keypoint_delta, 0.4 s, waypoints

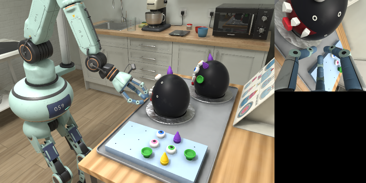R 9 446 781, 77 60 -23, -1 -34 -94, 22, tips 0 -19 146, 16 10 146, -16 10 146. Base. Camera 561, -2 47 88, 100 4 0

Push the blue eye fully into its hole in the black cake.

R570465435429555489420568496t500500500i500500500m500500500
